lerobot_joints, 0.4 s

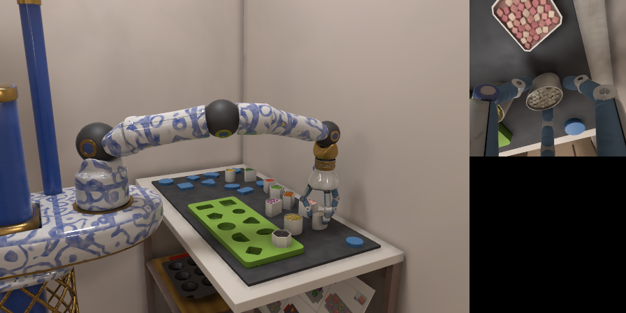R joints -142 -74 -128 50 -52 74 54, 658 -201 48, 0 0 -100, 60 -80 0, 51, tips 0 -34 146, 29 17 146, -29 17 147. Torso joints 581. Base. Camera -84 -1091 542, 43 86 -27, 89 -45 0
{"j1.pos": -142.4, "j2.pos": -73.6, "j3.pos": -128.1, "j4.pos": 49.7, "j5.pos": -51.5, "j6.pos": 74.2, "j7.pos": 54.1, "grip.pos": 36, "thumb_x.pos": 0.0, "thumb_y.pos": -33.6, "thumb_z.pos": 146.4, "index_x.pos": 28.8, "index_y.pos": 16.8, "index_z.pos": 146.3, "middle_x.pos": -28.9, "middle_y.pos": 16.5, "middle_z.pos": 146.5, "t1.pos": 580.6, "forward.pos": 0.0, "left.pos": 0.0, "turn_left.pos": 0.0}

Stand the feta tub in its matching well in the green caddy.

{"j1.pos": -142.5, "j2.pos": -73.8, "j3.pos": -128.1, "j4.pos": 49.6, "j5.pos": -51.6, "j6.pos": 74.0, "j7.pos": 54.0, "grip.pos": 31, "thumb_x.pos": 0.0, "thumb_y.pos": -29.7, "thumb_z.pos": 146.3, "index_x.pos": 24.8, "index_y.pos": 14.8, "index_z.pos": 146.3, "middle_x.pos": -24.9, "middle_y.pos": 14.5, "middle_z.pos": 146.5, "t1.pos": 580.6, "forward.pos": 0.0, "left.pos": 0.0, "turn_left.pos": 0.0}
